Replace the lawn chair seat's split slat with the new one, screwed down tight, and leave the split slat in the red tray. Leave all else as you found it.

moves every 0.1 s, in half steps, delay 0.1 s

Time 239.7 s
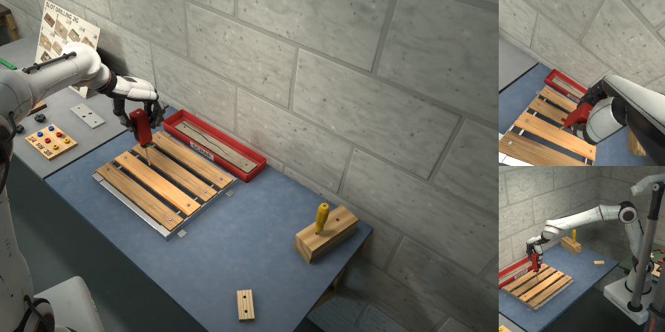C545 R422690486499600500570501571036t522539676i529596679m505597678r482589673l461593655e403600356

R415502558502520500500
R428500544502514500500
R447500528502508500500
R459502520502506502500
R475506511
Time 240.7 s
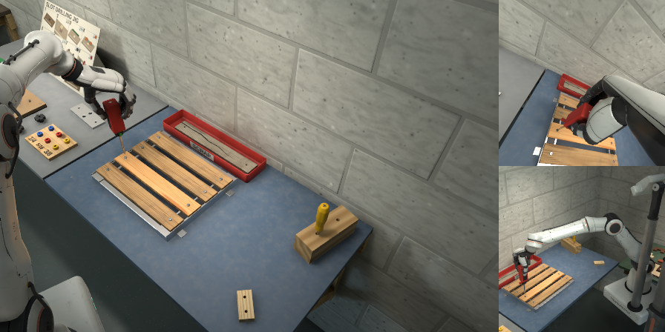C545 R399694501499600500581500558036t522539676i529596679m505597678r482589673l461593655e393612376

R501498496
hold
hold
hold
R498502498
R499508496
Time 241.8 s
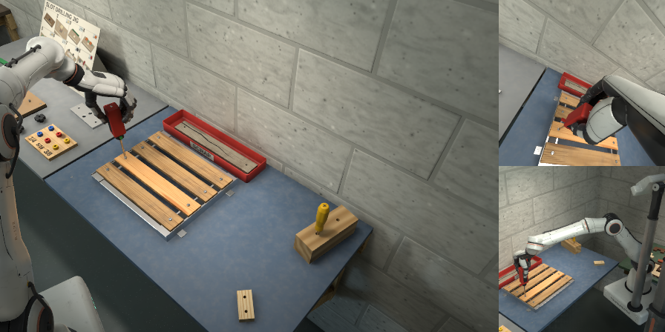C545 R399697501499600501581500559036t522540676i529596679m505597678r482589673l461593655e393613376

R501516496
R501518496
R501520496
hold
hold
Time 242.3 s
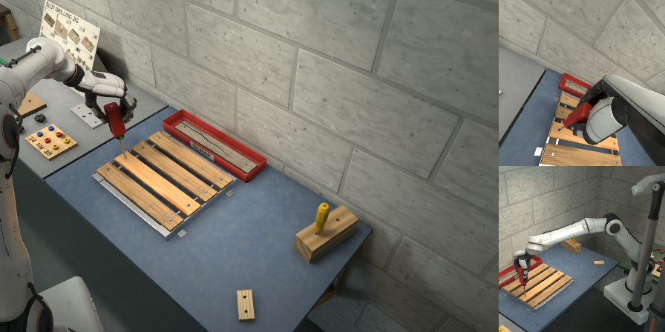C545 R399697501499600501581500559035t522540676i529596678m505597678r482589673l461593655e393613377

hold
R501520494
hold
R501520494
hold
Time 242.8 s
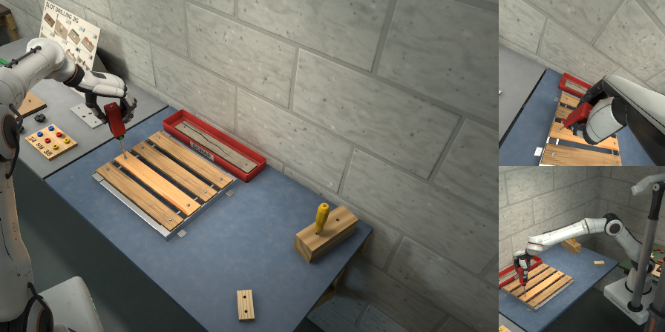C545 R399698501499600501581500559035t522540676i529596679m505597678r482589673l461593655e393613377

R501520494
hold
R501520494
hold
R501520494
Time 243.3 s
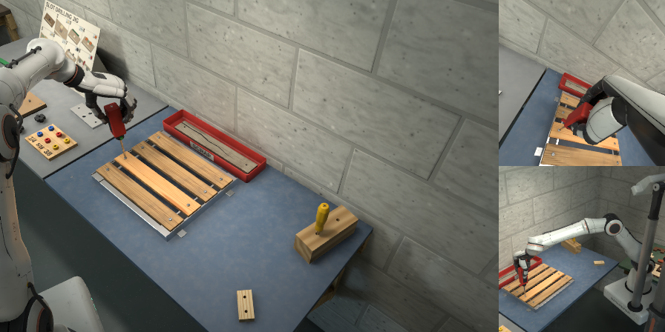C545 R399698501499600501581500559035t522540676i529596679m505597678r482589673l461593655e393613377

hold
R501520494
hold
R502520492
hold
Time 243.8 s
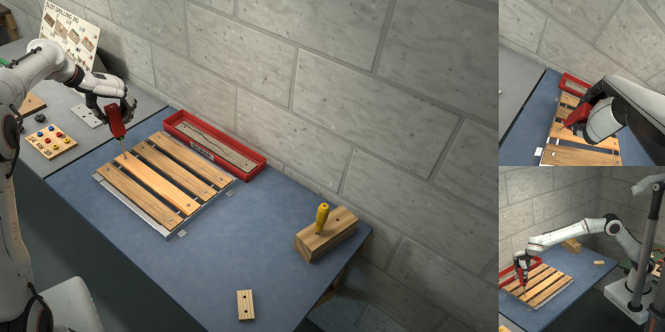C545 R399698501499600501581500559035t522540676i529596678m505597678r482589673l461593655e393613377

R501520494
hold
hold
hold
Rt510534489m500486496
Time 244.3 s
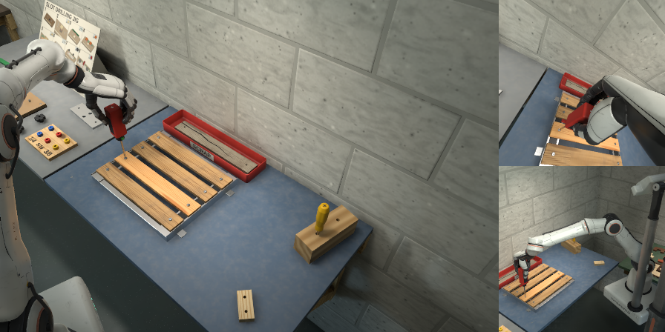C545 R399698501499600501580500560036t516540676i530596678m506600679r482589673l461593655e393613377

hold
Rt516534489i499479494m500483495
Rt519534489
hold
Rt520535488
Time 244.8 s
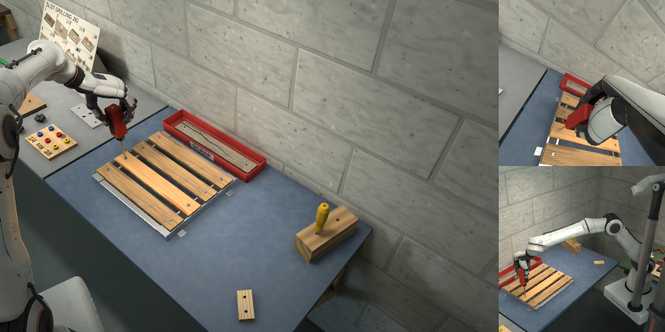C545 R399699501499600501580500561036t513540675i531594678m507601679r482589673l461593655e393613377

R501516494
R501508494498504502500t521535488i498480494m499483495
R501500494498500502500
R501494494500498500500t522536488
R501490494500496500500
R501488496500492500500
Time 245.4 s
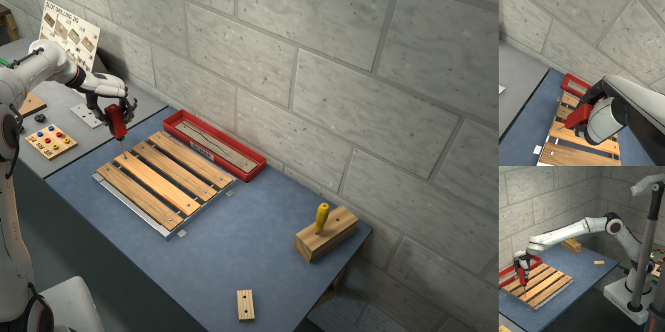C545 R399698501499600501577500564036t516540676i530594678m506600679r482589673l461593655e393612376

R501486496500490500500t521536487m499484495
R499484496502488500500
R498484498502488500500
R498482498502488500500m499487495
R498480498502486500500
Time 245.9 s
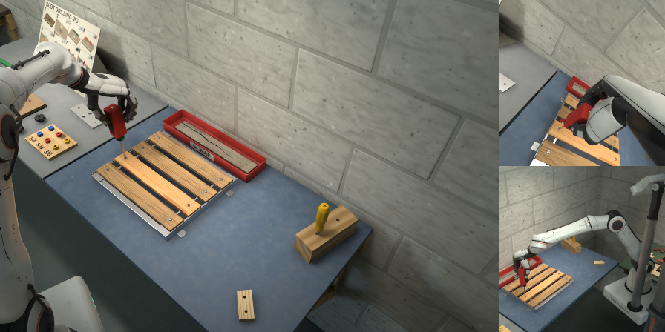C545 R399698501499600500566500575036t522539676i530595679m505598679r482589673l461593655e395609372

R498480498502488500500
R498478498500492500500t501535488i499477493m502489496
R498478500500496500500
hold
hold
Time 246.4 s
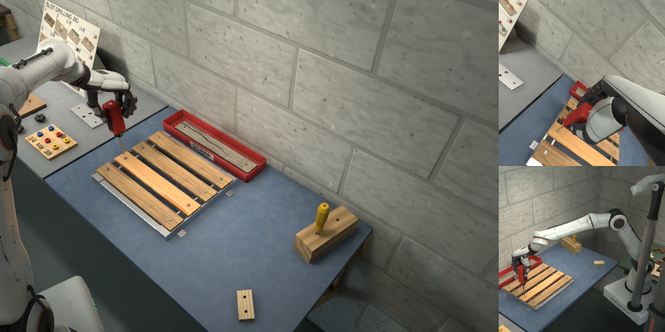C545 R399694501499600501558500582036t523539676i530596679m506597678r482589673l461593655e396607370

hold
hold
Rt503535488i499477493m500489496
R501498496
R501500496
R501498496
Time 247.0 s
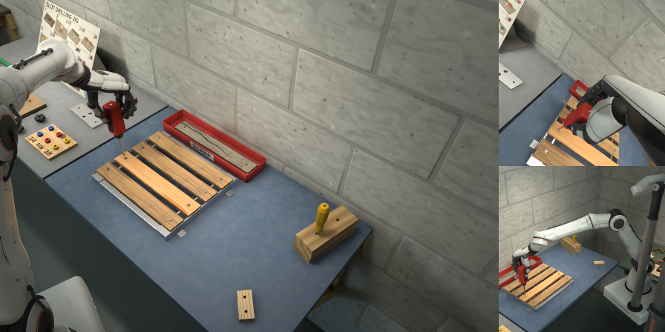C545 R399696501499600500558500581036t523539676i530596679m505597678r482589673l461593655e396608371

hold
Rt504535488
hold
R505490497
R513478495500502500500
R532470492500504500500
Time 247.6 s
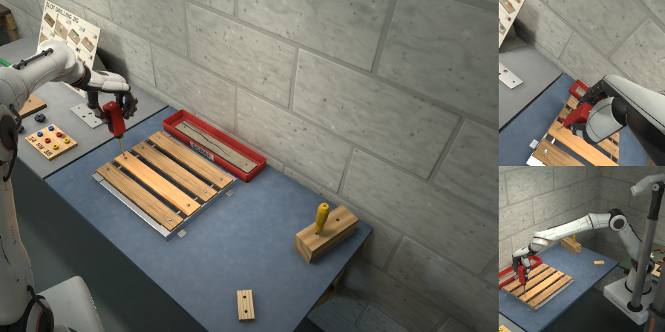C545 R399696501499600500558500581036t524539676i530596679m505597678r482589673l461593655e396608370

R555472491500506500500
R578480488500508500500
R599482484500512500500t505535488
R610484480500512500500
R617486475500512500500
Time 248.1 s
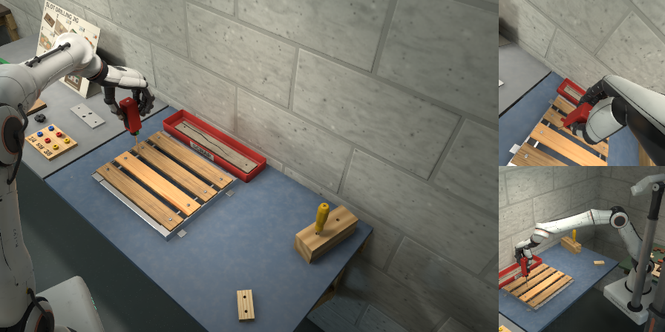C545 R417690498499600500564501577036t524539676i530596679m505597678r482589673l461593655e402606368

R616486473500510500500
R612484474500510498500
R614484473500510498500
R612484470500508498500
R613484468500508498500
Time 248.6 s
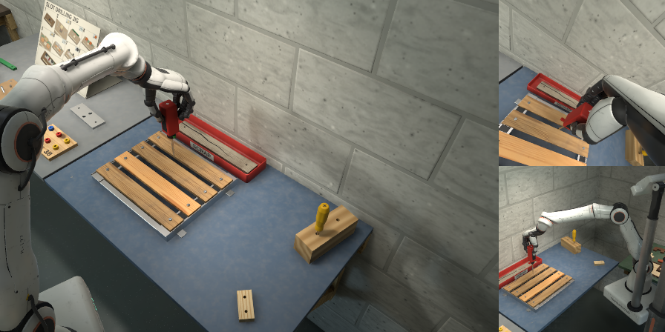C545 R449687492498600500571501570035t525539676i530596679m505596678r482589673l461593655e411604364

R613484466500508498500
R614486464500508498500
R612486462500508498500
R610488460500508498500
R609488457500506498500
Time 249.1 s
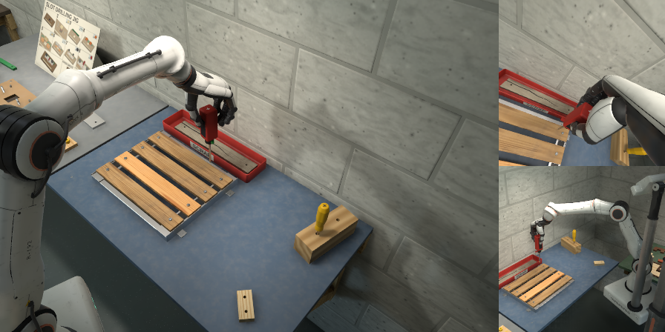C545 R480684482499600500576501565035t525539676i530596679m505596678r482589673l461593655e420605362

R611490456500506500500
R607490455500506498500
R606490452500506498500
R606490452500506498500
R609490449
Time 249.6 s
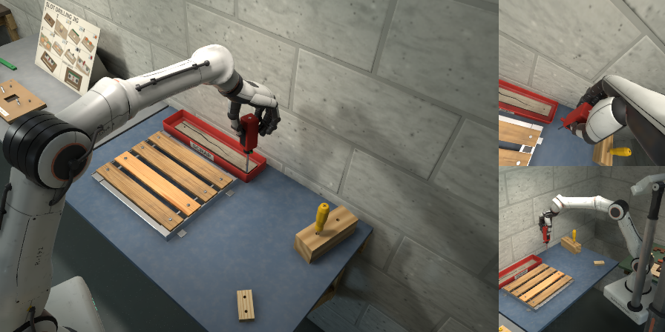C545 R510683471498600500579501561035t525539676i530596679m505596678r482589673l461593655e430607361

R605494446500504498500
R606494442
R602496441502504498500
R600496439
R599496437500504498500
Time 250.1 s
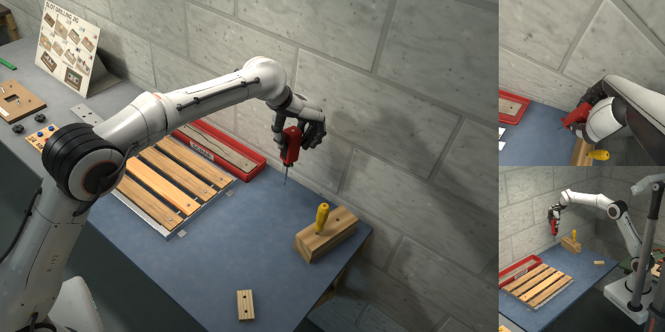C545 R540682456498600500581501558035t525539676i530596679m505596678r482589673l461593655e443613360

R597498434
R598500432
R587502436500502498500
R571506443
R552510456
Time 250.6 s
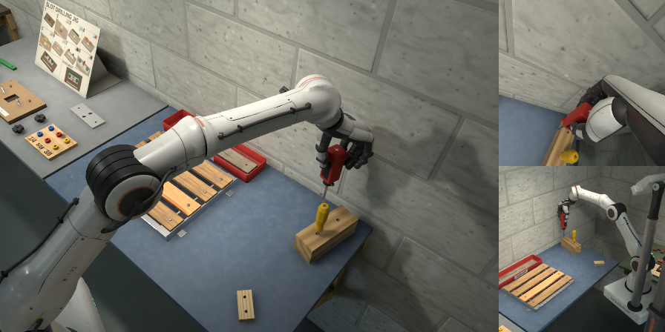C545 R567683438498600500582501557035t525539676i530596679m505596678r482589673l461593655e457622358

R535516470
R518512483
R504504493
R498496498
hold
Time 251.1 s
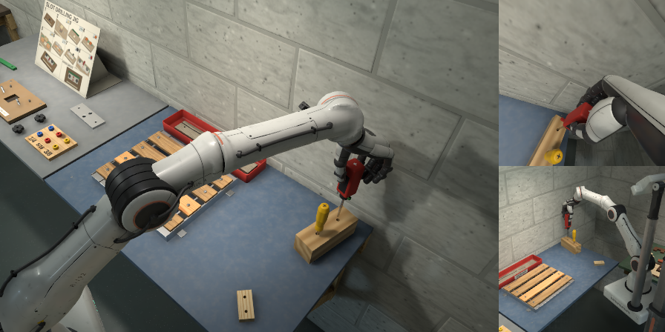C545 R576687431499600500583501556035t525539676i530596679m505596678r482589673l461593655e462626356

hold
hold
hold
R496494499
hold
R496494499
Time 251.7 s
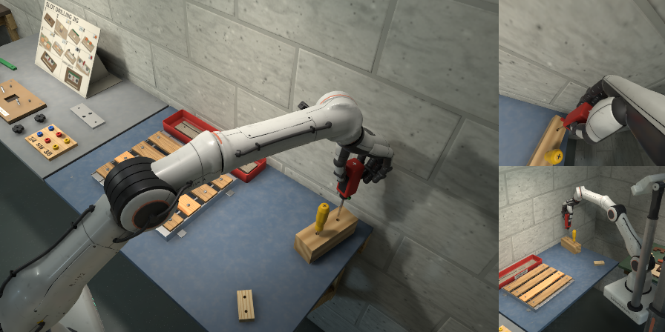C545 R575686431499600500583501556035t525539676i530596679m505596678r482589673l461593655e462626356

hold
hold
R496506497
R497516495500500498500
R497522495t505535487
R498522498
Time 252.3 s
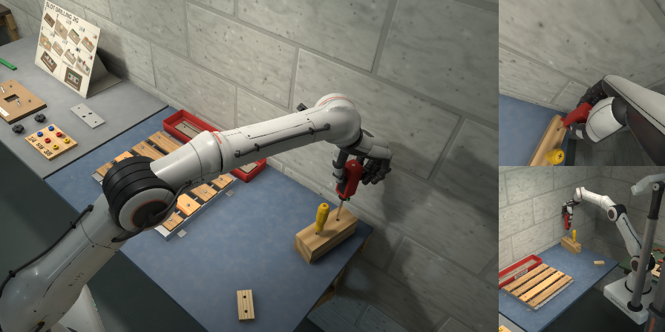C545 R575689431500600500583500556035t525539676i530596679m505596678r482589673l461593655e462625356

R498528498
R498534498
R498542498
R496546497
R496540497
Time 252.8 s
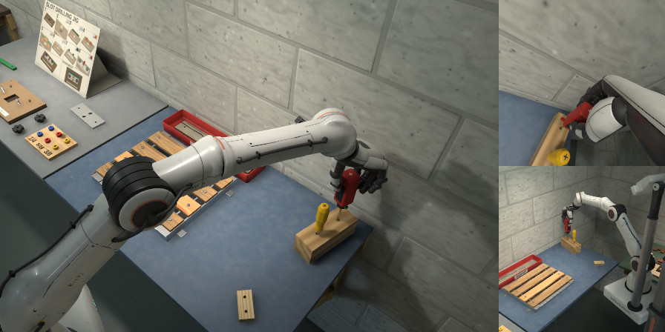C545 R575698431500600500583500556035t527540676i530597679m505596678r482589673l461593655e462625356

R496530499
R496514497t502534488
hold
hold
hold
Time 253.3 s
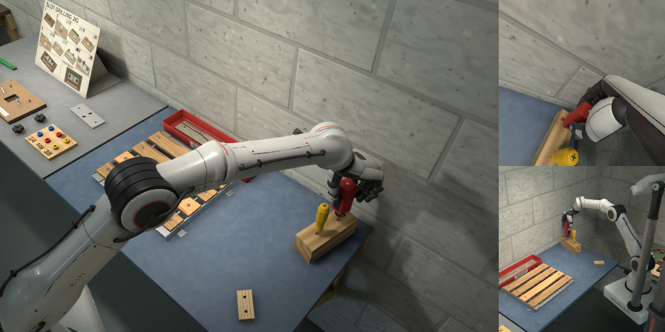C545 R575706431500600500583499556035t527540676i530597679m505596678r482589673l461593655e462626356

R498498500t501526492i499482495m500492497
R498500500t500509498i500494499m500497499
R498498498t500499500i500501500m500501500l500501500
R498492498t500499500i500501500r500502500l500502500
R498482498t500499500i500502500m500502500r500503500l500503500
R498466498t500499500i500502500m500502500r500503500l500503500
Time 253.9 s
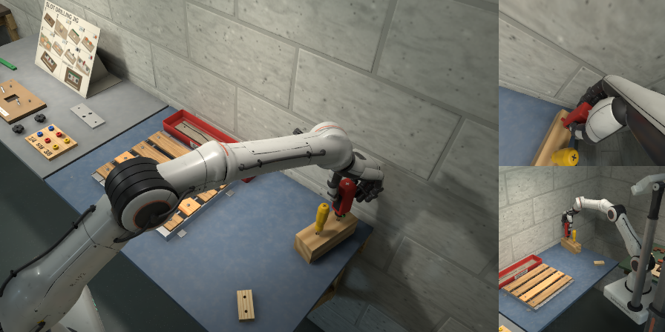C545 R575706431500600500583500556039t526537677i530599679m505597678r482590673l461594655e462626356

R498446498t499494500i500505500m500505500r500507500l500507500
R498436498t497489500i500508499m500510500r500513500l500514500
R494430499498500498500t496490500m501508500r500513500l500513500
R486434497497496495500m501504500r500509500l500508500
R472448498496490491500t498498500
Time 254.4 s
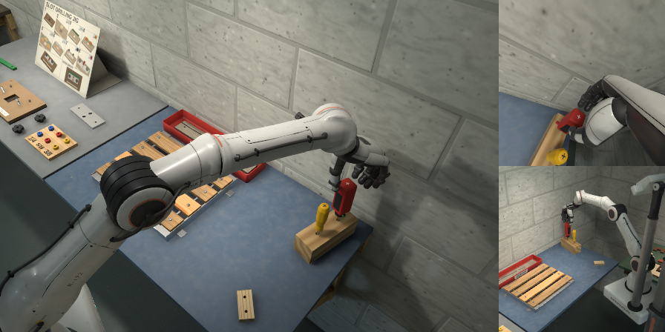C545 R575692431501600500583499556058t524528677i530607678m505607678r482604673l461608655e461624355

R457468499491484482500
R448480504490476471500i500499500
R446482505487470463500
R442490504484464458500
R440500502483462456500
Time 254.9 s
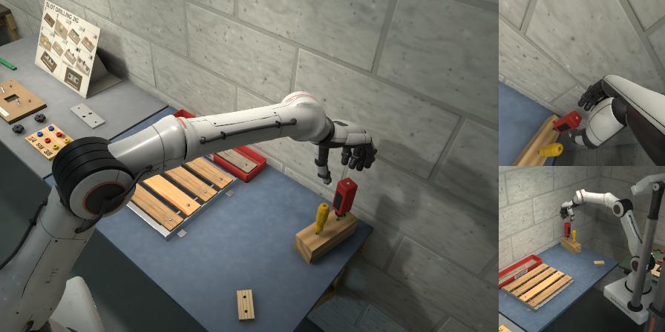C545 R565682432524597494569487571061t522525677i530607678m506608678r482608673l461611655e446610351

R443504498485462456500
R445502497486460458500
R454500495490466461500
R458502495491468465500
R456506497492470468500
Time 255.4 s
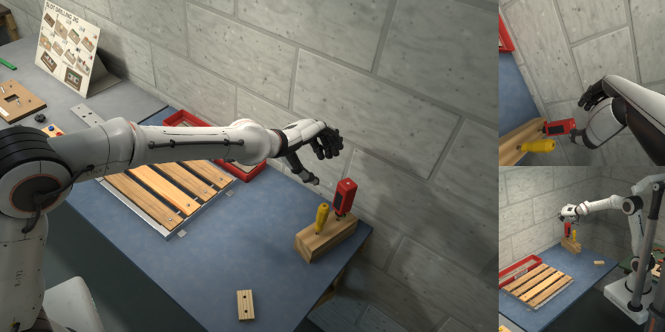C545 R553681432565576498531477592061t522525677i530607678m506608678r482608673l461611655e429599342

R456506497494470470500
R462504494495474474500
R475500495498482481500
R487502495498490489500
R496500497498496498500
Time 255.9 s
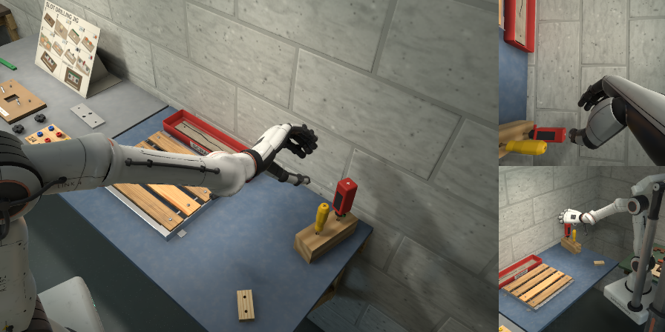C545 R543681432582555513499478597061t522525677i530607678m506608678r482608673l461611655e423596337

R502498498
hold
hold
hold
hold
R501498496
